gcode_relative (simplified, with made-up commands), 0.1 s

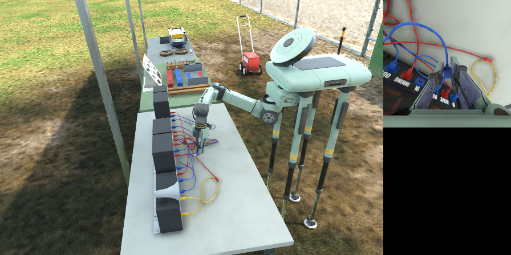R 708 198 932, 11 9 -99, -64 77 0, 15. Base. Camera 831 1345 1808, -7 -85 -53, -99 12 -7

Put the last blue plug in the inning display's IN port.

G91 G1 X12.2 Y-1.8 Z0.1 A0.2 B-0.6 C-6.5 S7.5
